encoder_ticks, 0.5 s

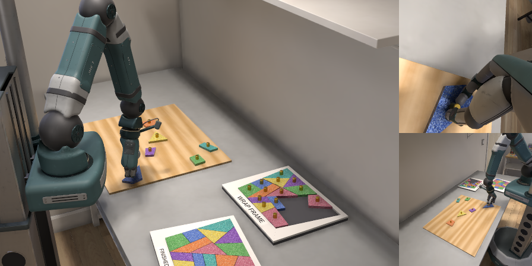R joints -56 33 135 32 155, 218 238 25, -8 35 -94, -21 -92 -32, 5, tips 19 22 125, 19 43 117, 5 40 64. Torso joints 628. Base. Camera 302 -1335 985, 8 88 -46, 99 -11 -4
1407,2421,3580,2415,3812,5,19,22,125,19,43,117,5,40,64,628,0,0,2048

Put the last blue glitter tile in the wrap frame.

1429,2386,3591,2430,3783,0,21,27,125,20,38,114,5,40,64,628,0,0,2048
